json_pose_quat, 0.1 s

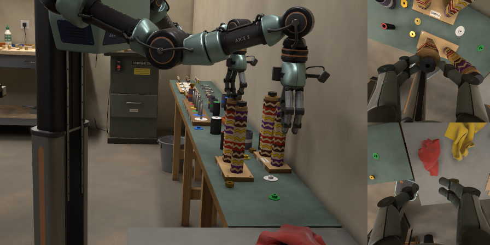R 675 -192 326, 0 0 -100, 40 -92 0, 40, tips 0 -29 145, 12 28 147, -12 28 147. L 381 373 274, 1 0 -100, 72 -70 0, 38, tips 0 29 146, 12 -27 146, -12 -27 146. Base. Camera 867 -1318 594, -36 90 -24, 92 38 5
{"right": {"position": [0.675, -0.192, 0.326], "rotation": [0.000, 0.979, 0.203, 0.000], "gripper": 0.040, "thumb": [0.000, -0.029, 0.145], "index": [0.012, 0.028, 0.147], "middle": [-0.012, 0.028, 0.147]}, "left": {"position": [0.381, 0.373, 0.274], "rotation": [0.001, 0.921, 0.389, 0.004], "gripper": 0.038, "thumb": [0.000, 0.029, 0.146], "index": [0.012, -0.027, 0.146], "middle": [-0.012, -0.027, 0.146]}, "base": [0.000, 0.000, 0.000]}

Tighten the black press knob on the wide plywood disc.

{"right": {"gripper": 0.041, "thumb": [0.000, -0.028, 0.146], "middle": [-0.012, 0.029, 0.146]}, "left": {"rotation": [0.000, 0.911, 0.412, 0.002], "thumb": [0.000, 0.028, 0.145]}}
